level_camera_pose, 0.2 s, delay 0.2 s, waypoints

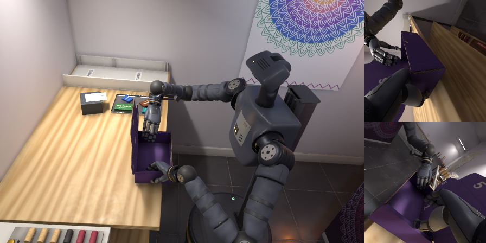R -67 870 971, -20 96 -20, 12 -18 -98, 56, tips 25 19 125, 21 92 126, 4 90 126, -12 89 122, -28 93 108. L -44 953 766, -67 73 -9, 13 0 -99, 5, tips 15 -44 122, 21 -64 126, 4 -64 127, -13 -64 123, -28 -62 110. Base. Camera 1834, 6 62 78, 100 -9 0
R483718493480596480512482402056t500500500i500500500m500500500r500500500l500500500 L489738442433573491513500401005t500500500i500500500m500500500r500500500l500500500 B500500500

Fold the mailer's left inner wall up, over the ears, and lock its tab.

R484717497479597485486482403096t500453491i500502500m500504500r500506499l500503499 L478739438433573489515499401001t501493497i499513496m501511496r501503498l500504499
